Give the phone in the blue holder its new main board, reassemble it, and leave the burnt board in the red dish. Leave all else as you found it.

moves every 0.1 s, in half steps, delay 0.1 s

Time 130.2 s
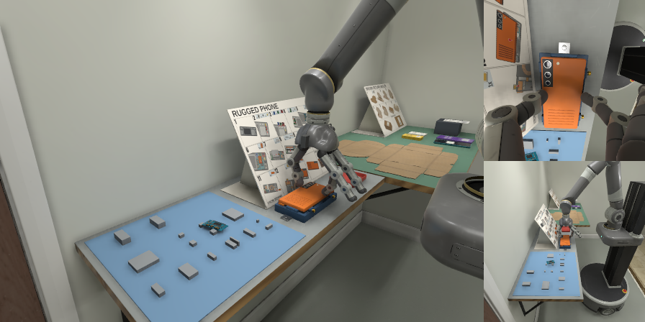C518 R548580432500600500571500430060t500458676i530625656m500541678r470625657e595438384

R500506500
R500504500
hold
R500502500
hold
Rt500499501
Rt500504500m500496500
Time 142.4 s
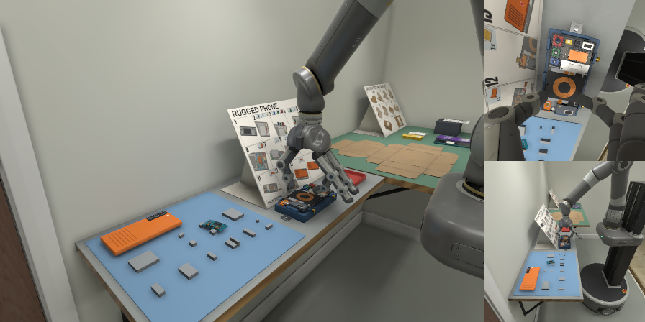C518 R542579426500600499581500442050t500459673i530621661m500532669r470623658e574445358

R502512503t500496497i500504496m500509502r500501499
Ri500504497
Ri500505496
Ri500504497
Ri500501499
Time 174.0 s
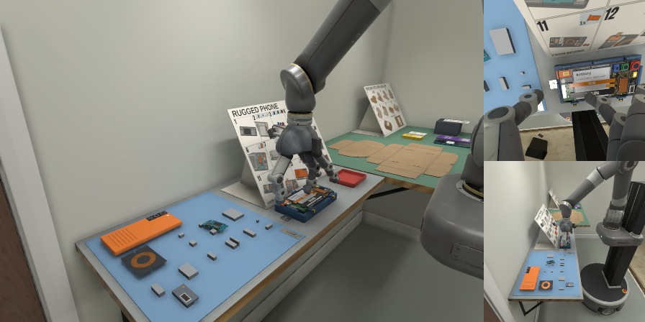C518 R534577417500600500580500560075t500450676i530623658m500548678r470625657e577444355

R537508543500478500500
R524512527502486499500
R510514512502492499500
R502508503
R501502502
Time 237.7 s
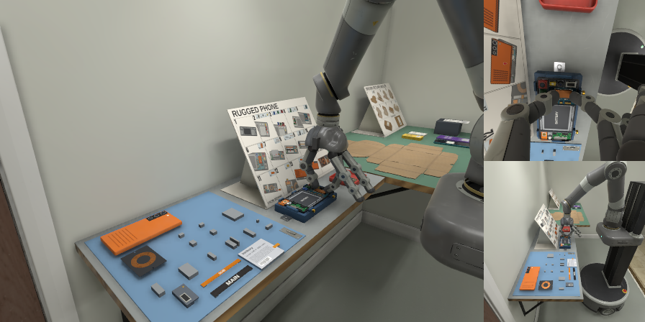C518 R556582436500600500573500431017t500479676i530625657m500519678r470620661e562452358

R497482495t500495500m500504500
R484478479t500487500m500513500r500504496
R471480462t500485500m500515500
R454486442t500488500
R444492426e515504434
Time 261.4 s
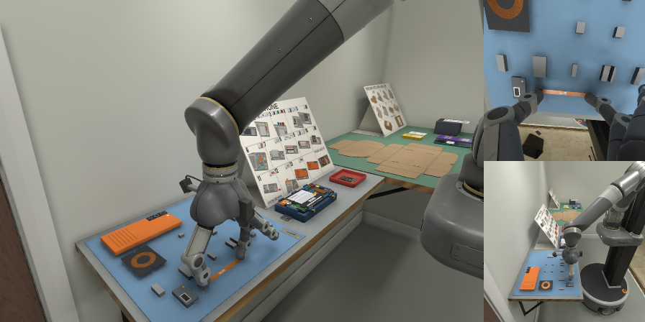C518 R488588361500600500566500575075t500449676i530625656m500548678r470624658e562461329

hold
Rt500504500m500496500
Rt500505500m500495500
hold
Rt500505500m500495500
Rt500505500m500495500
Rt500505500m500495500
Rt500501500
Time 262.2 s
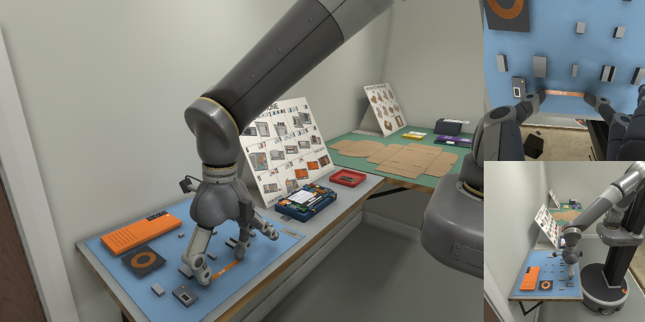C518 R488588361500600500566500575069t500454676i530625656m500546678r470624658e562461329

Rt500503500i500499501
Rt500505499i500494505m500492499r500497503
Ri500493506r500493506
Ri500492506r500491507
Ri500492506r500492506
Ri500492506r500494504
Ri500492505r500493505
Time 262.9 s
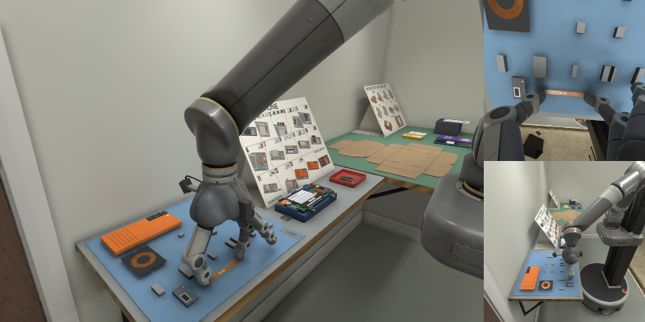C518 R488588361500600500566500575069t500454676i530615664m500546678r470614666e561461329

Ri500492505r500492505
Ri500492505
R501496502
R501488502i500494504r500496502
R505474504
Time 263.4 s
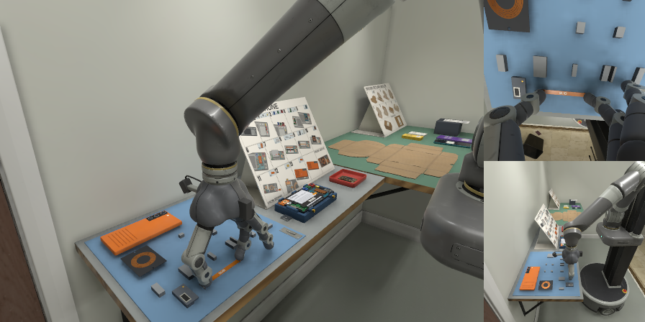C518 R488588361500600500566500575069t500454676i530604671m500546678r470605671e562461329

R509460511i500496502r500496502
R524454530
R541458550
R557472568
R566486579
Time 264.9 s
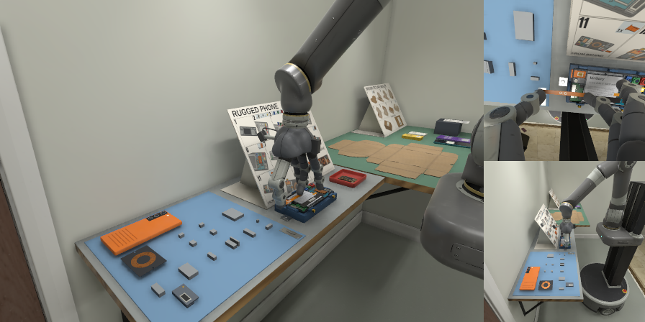C518 R532577415499600500566501575069t500454676i530599674m500546678r470601673e580442360

R547506560
R535510544
R519512523
R508512509
hold
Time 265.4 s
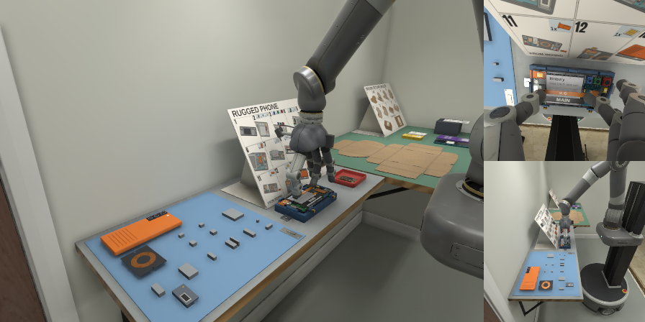C518 R542578427500600500567500574069t500454676i530599674m500546678r470601673e579442365

R500502500
R500500500
hold
hold
R500504500
R499506498
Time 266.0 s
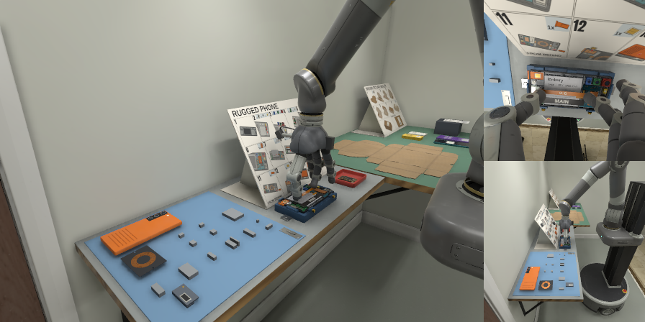C518 R542579427500600500567500574069t500454676i530599674m500546678r470601673e578442365

R498506501
R500506500
R500506500
R500504500
R500504500
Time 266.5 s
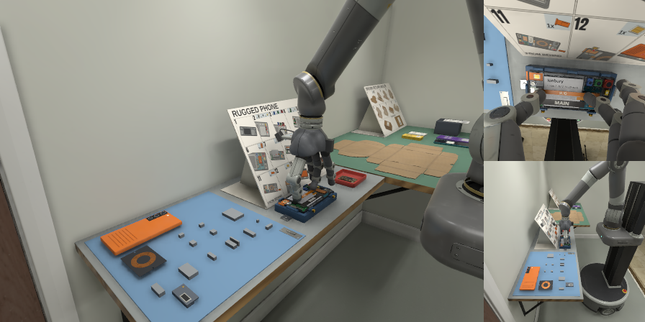C518 R542581427500600500567500574069t500454676i530599674m500546678r470601673e576443365

R500504500
R500504500
R500508500
R500510500
R500512500
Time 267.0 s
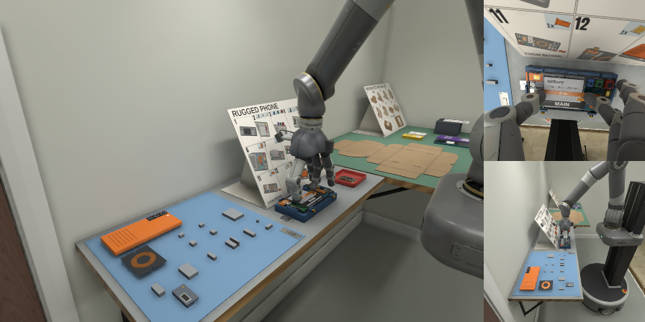C518 R542582427500600500567500574069t500454676i530599674m500546678r470601673e576443365

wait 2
R500506500
R500502500
R500500500
R500498500i500501500r500499500
R500496500t500503500i500507496m500494500r500505497
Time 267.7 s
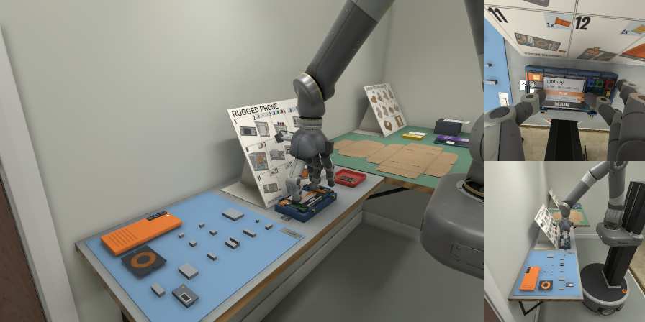C518 R542582427500600500567500574069t500454675i530599674m500546677r470601673e576443365

Rt500499500i500516490m500499500r500515490
Rt500496500i500520486m500502500r500520487
Rt500495500r500519487
R500500500i500511492
Ri500506495
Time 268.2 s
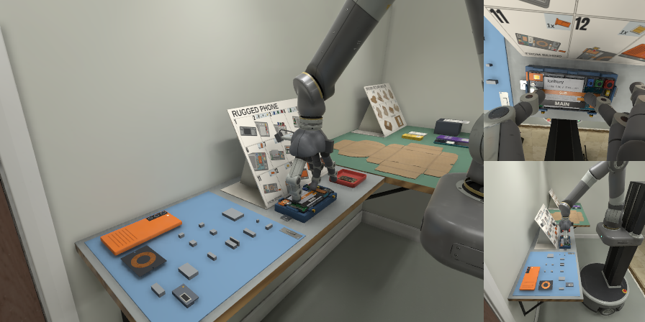C518 R542582427500600500567500574072t500452676i530618662m500547678r470619661e576443365

hold
Rr500501499
Ri500505496
Ri500505496
hold
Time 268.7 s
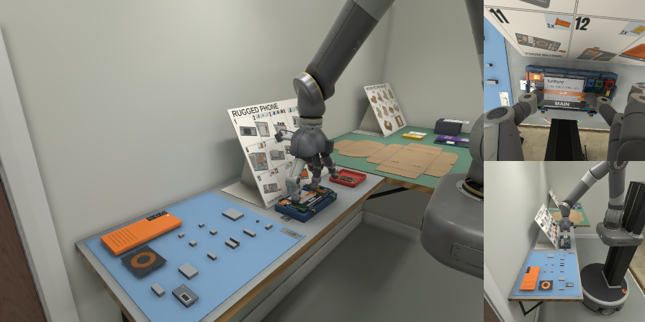C518 R542582427500600500567500574075t500449676i530620661m500548678r470624657e576443365

hold
R500492500
R498484497500504500500t500504500m500496500
R487480482500512500500t500512500m500488500
R474480469500518500500
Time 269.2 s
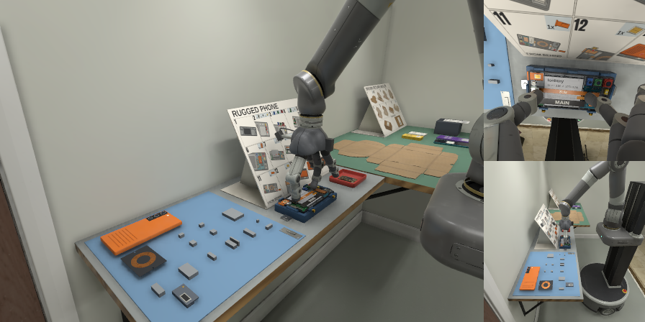C518 R542580427500600500568500573075t500450676i530625657m500548678r470625657e578442365

R458486453500526500500t500512500m500488500e496504460
R449492442500532500500t500512500m500488500
R444498434499534498500t500512500m500488500
R444500434498536501500t500504500m500499500
R443500432498536501500t500508498i500498501m500488497r500497503
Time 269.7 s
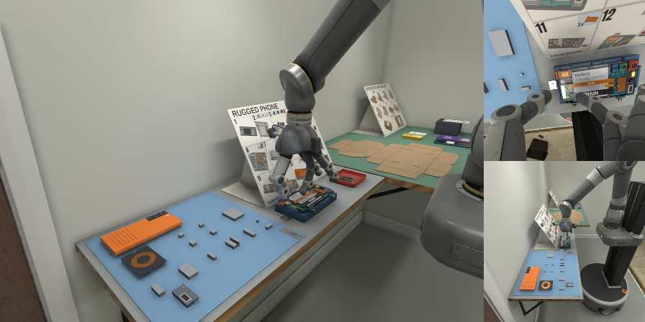C518 R529577412500600500586499550036t500468676i530625657m500528678r470625657e576445351

R443500432500536500500t500503500i500500499m500497500r500499500
R441500433500536500500t500506499i500499501m500491498r500499501
R441500433498536501500t500517495i500496504m500477491r500497503
R444500434498536501500t500502500i500501500m500497500r500503497
R444500434498536501500t500510497i500496503m500488496r500500499
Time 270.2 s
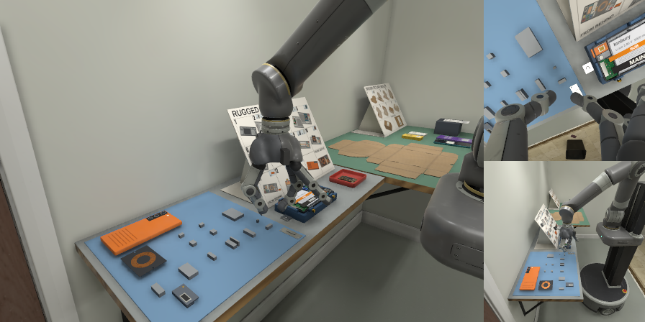C518 R514577395501600500598499520018t500475674i530624658m500517675r470621660e572450338

R443500432499536503500t500493503i500503497m500515506r500503497
R441500433501536502500
R444500434500536500500r500503498
R444500434498536501500m500505501
R442500435498536501500
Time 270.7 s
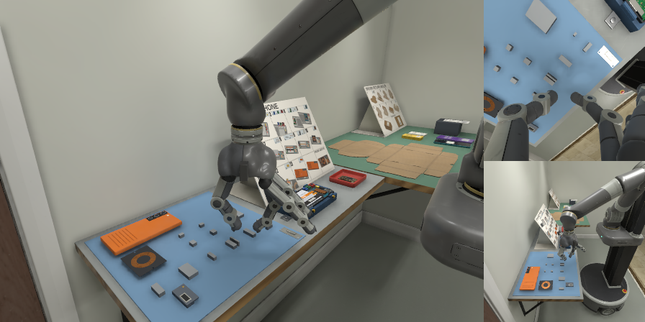C518 R497577374501600501598500481026t500474676i530624657m500524678r470625657e566463320

R444500434498534501500
R443502432498534501500
R444502434498536501500
R445506435501536502500
R447514439501534502500
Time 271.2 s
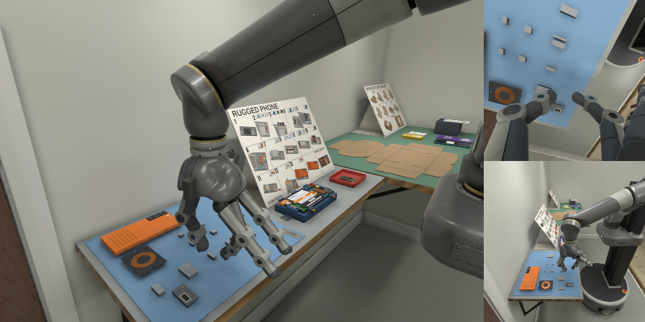C518 R483577357501600500587499451027t500474676i530625657m500524678r470625657e563473311

R457526451498530501500
R471534469498522501500
R486530485498514501500e489538483
R495522496499508503500e495530484
Re499514491
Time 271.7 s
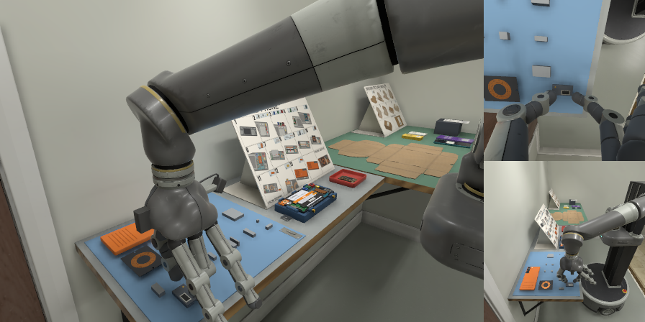C518 R473584346501600500572500430027t500474676i530625657m500524678r470625657e558488304

R501502502
hold
hold
R501504502
R503510501
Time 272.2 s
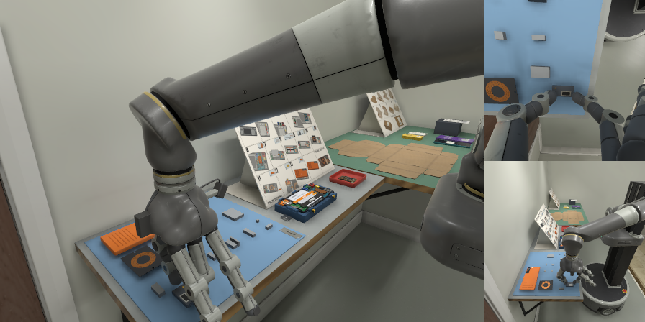C518 R473585346500600500571500430027t500474676i530625657m500524678r470625657e558488303

R503510501
R501508502
R501508502
R500506500
hold
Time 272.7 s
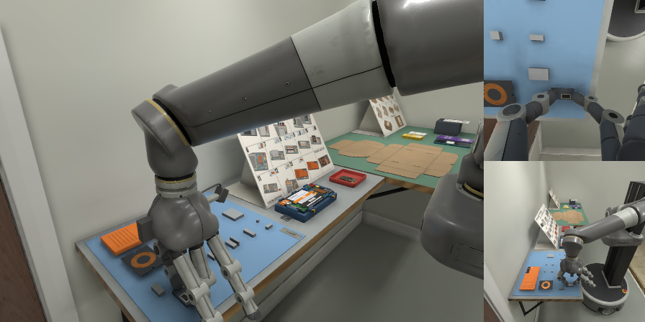C518 R473587346500600500571501430027t500474676i530625657m500524678r470625657e557489303

hold
Rt500508500m500492500
Rt500501500m500498500
Rt500505499i500496504m500493498r500497502
R500504500t500507498i500493506m500489496r500493506
Rr500492506
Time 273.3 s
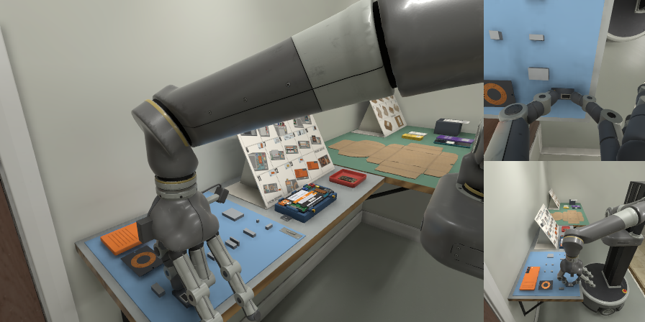C518 R473587346499600500571501430021t500476676i530624658m500521678r470623659e557489303

Ri500492506r500492506
Ri500492506r500492506
Ri500492506r500492505
Ri500492505r500492505
R500500500i500492505r500492505
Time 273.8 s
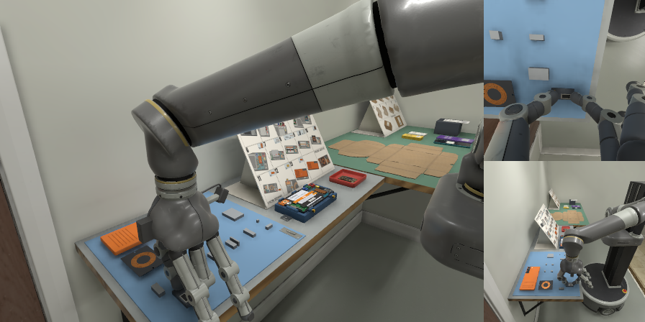C518 R473587346499600500571501430021t500477676i530611668m500521678r470610668e557489303

R500494500i500492505r500492505
R503480505i500492505r500492505
R508464509i500493504r500491504
R524456523
R543458546r500495502
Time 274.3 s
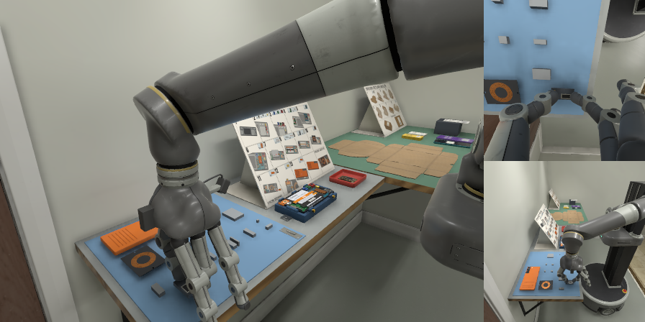C518 R474582347499600500571501430021t500477676i530600674m500521678r470598675e559487303

R560470566
R571486578
R574496581
R576498582
R576500582
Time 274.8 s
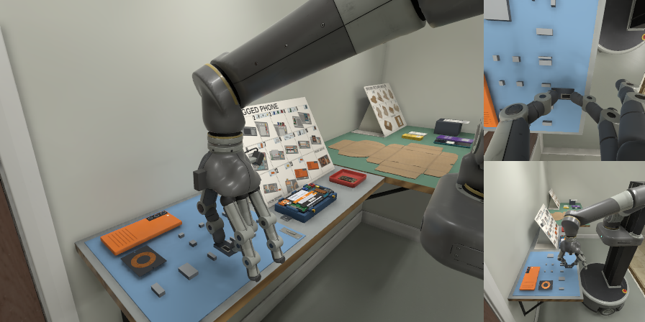C518 R492577367499600500571501430021t500477676i530599675m500521678r470595676e565475308

R576500582
R577500581
R576500582
R576500582
R576498582
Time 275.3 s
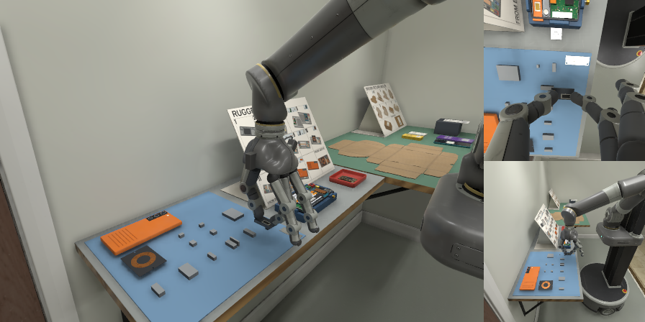C518 R515577392499600500571500430021t500477676i530599675m500521678r470595676e566464319

R574500581
R572500577
R563502569
R550502556
R532506536
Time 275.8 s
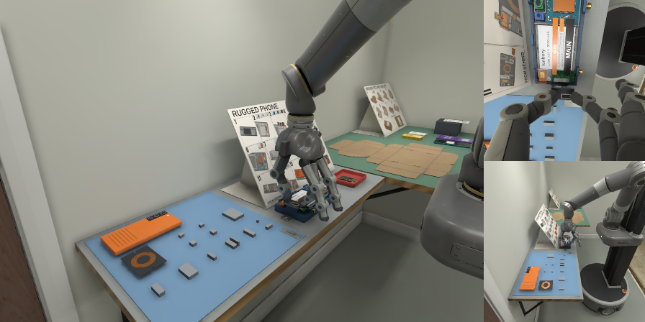C518 R532577410499600500571500430021t500477676i530599675m500521678r470595676e565459330

R516510518
R506510506
hold
hold
hold
R501502502
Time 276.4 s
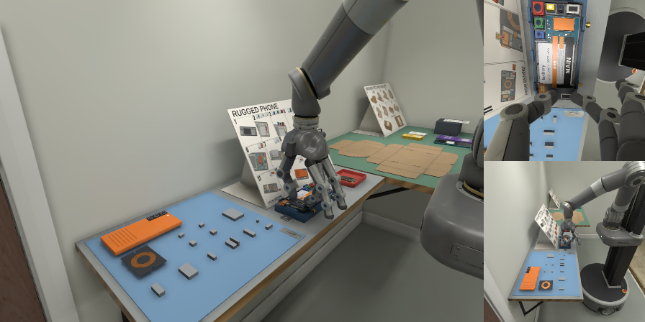C518 R536579414500600500571500430021t500477676i530599675m500521678r470595676e563458334

R501506502500498500500
R501506502e498496508
R501506502e500496507
R502506499
R502504499
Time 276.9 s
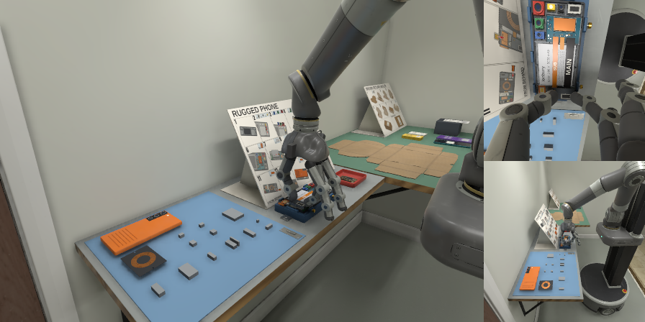C518 R536580414500600500572500431021t500477676i530599675m500521678r470595676e562458335

R500502500
R500504500
R500506500
R500506500
R500508500
R500512500
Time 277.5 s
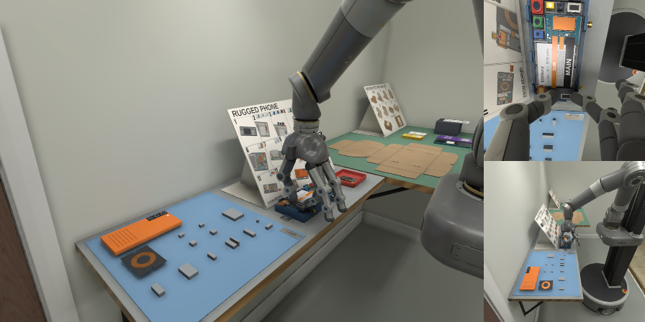C518 R536581414499600500572501431021t500477676i530599675m500521678r470595676e562458335

R500514500
R500514500
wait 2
R500510500
R502506499
R502502499
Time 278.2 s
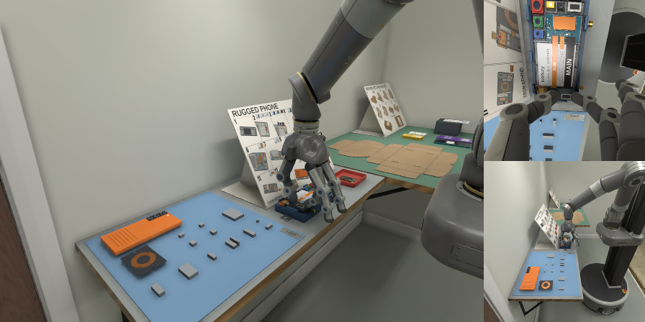C518 R536581414499600501572501430021t500477676i530599675m500522678r470595676e562458335

R500498500i500499500
Rt500504499i500506497m500493498r500507497
R501498502t500500499i500516491m500499499r500517491
Rt500497500i500519488m500503500r500522487
Rt500496500m500504500
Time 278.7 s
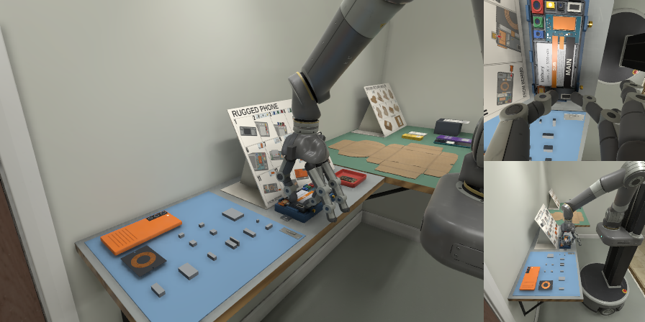C518 R536581414500600500572500431021t500476676i530613667m500521677r470609669e562458335

R500498500r500515488
Rt500496500i500505496
Rt500498500
Ri500505496
Rt500501500i500505496
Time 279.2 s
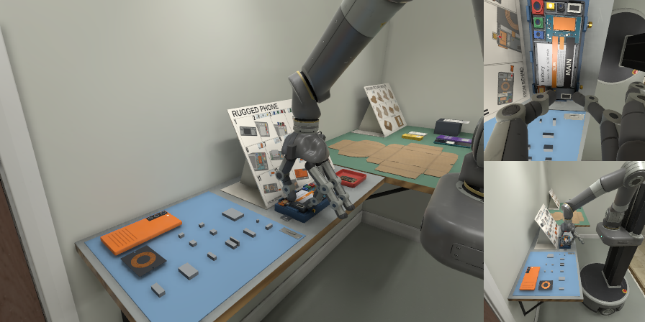C518 R536581414500600500572500431029t500473676i530616664m500525678r470624657e562458335

Ri500505496
Ri500505496
R500492500i500505495
R500484496i500504496
R494478483i500504496
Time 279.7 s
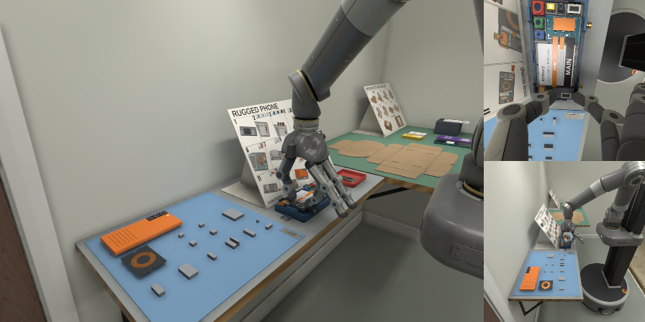C518 R536580414500600500572500430028t500474676i530621660m500525678r470624657e562458335

R488474470i500503497
R488480465
R491488470
R494494483i500503497
Ri500503497
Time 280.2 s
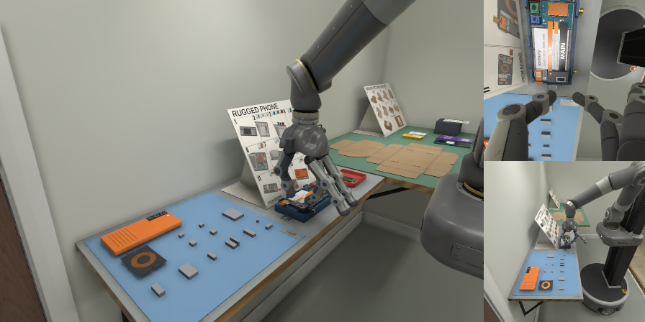C518 R533574406500600500572501431028t500474676i530619662m500525678r470624657e569457327

Ri500503497
Ri500503497
Rt500499500i500505496
Rt500490504i500506495m500509503
Rt500469507m500530506
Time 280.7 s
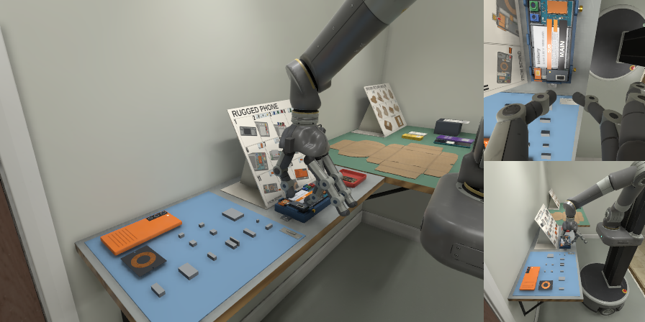C518 R533574406500600500572500431028t500473676i530618663m500525678r470624657e568457327

Rt500448504i500505495m500550503
Rt500443497i500504496m500550498
Rt500459494i500504496m500539494
Ri500503497
Rt500490496
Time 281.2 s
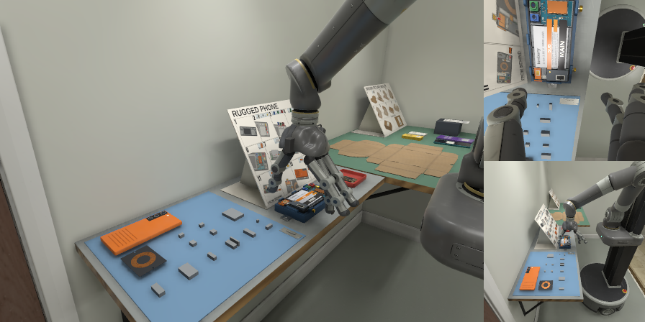C518 R533574406500600500572500431152t500412678i530620661m500588679r470624657e568457327

hold
Rt500501499i500505495m500496500
R499498498t500510499m500488500
R497496495t500511500m500488500
R495496492t500510499i500505495m500489499
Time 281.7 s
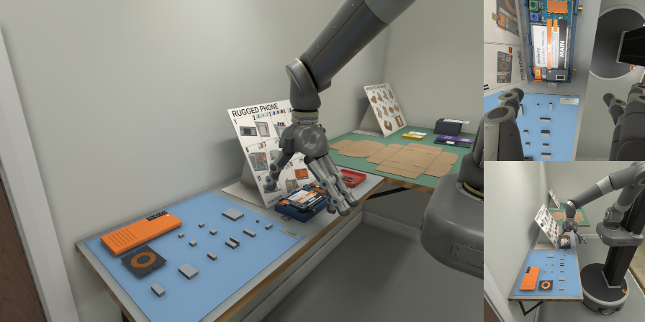C518 R533574405500600500572500431139t500417676i530619662m500579679r470624657e569457327

R495498489t500508499m500489499
R494500487t500507500m500489500
R493502485t500507500m500488500
R491504482t500507500m500487500
R492506479t500507500m500488500
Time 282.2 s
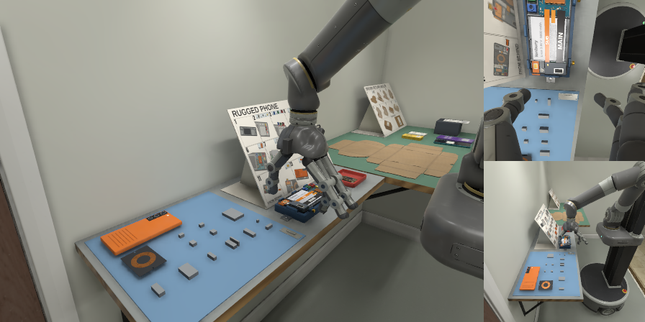C518 R531574402500600500572500431114t500426676i530619662m500564678r470624657e570458324

R492506479t500508499m500488500
R489508479t500508499m500488499
R489512479t500509500m500488495
R492516479t500509500m500488490
R492516484t500510500m500486483
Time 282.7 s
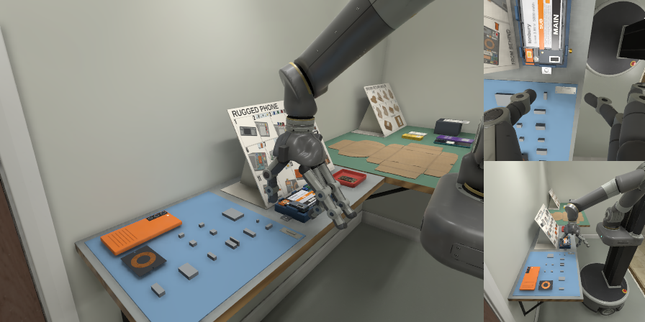C518 R528577396500600500572500431084t500437676i530619662m500545675r470624657e570460320

R494516487t500510500m500488487e496504498
R496518490t500510500m500489492e494504502
R497518495500502500500t500512494m500490498e493506500
R499516498t500512489m500494499e491508501
R499514498t500512485m500495500
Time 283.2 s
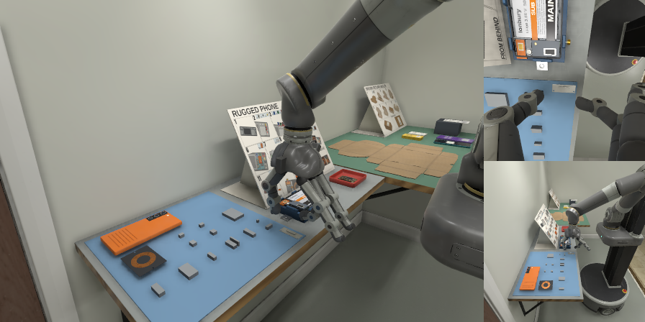C518 R527582393500600500571500430047t500455671i530619662m500526660r470624657e568462319

R500510500t500513486m500495500
R500508500t500510491m500496500
R499508498t500508496
R499508498t500505500
R500506500t500505501
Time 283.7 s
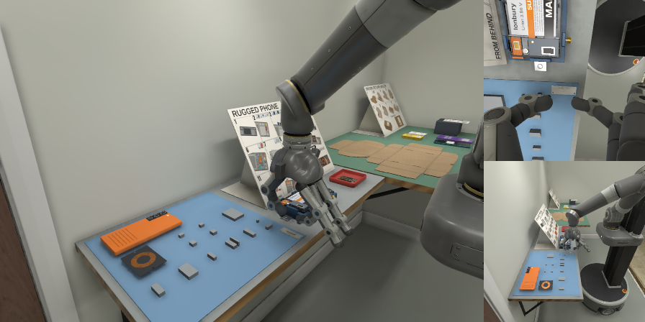C518 R527584393500600500571500430029t500469657i530619662m500522660r470624657e567463319

R501506502t500502501
R503510501t500504499i500504496m500494498r500498502
R502516499t500503500i500505495m500499500r500501500
R500518500t500504498i500505496m500496498r500499501
R498518501t500507497i500502498m500491496r500494505
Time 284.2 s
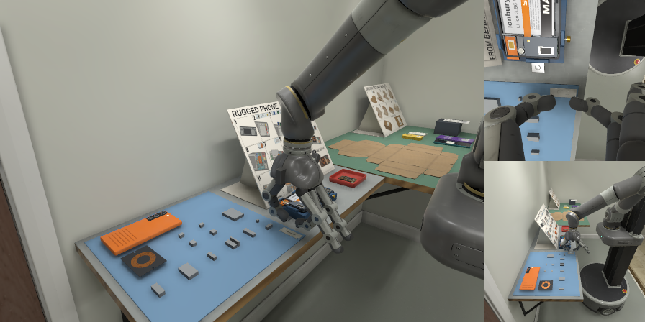C518 R527588393500600500571500430021t500474658i530619662m500519659r470625657e565465319

R500514500t500502500i500505496m500502501r500500499
R500512500i500505496m500505502r500502498
Ri500505496
Ri500504496r500502499
hold
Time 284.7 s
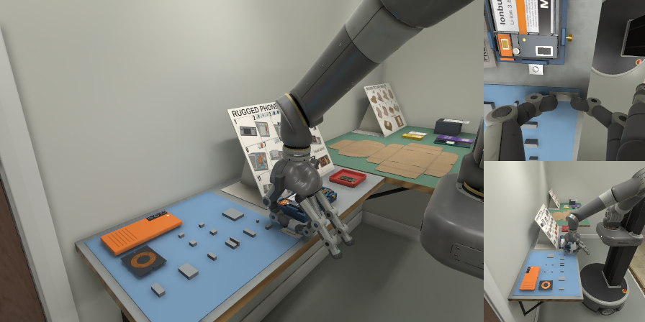C518 R527591393500600500571500430020t500477658i530624658m500521660r470624657e563466319

hold
R500504500i500504496
R502508499i500503497
R502510499
R500510500
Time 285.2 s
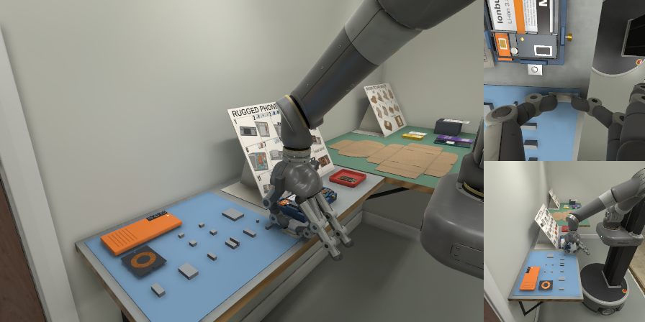C518 R527592393500600500571500430021t500476657i530621660m500521660r470625657e562467319

R500508500
R500504500i500503497
R501502502
hold
Ri500503497
hold
Rt500504501i500506495m500496501
Rt500505500
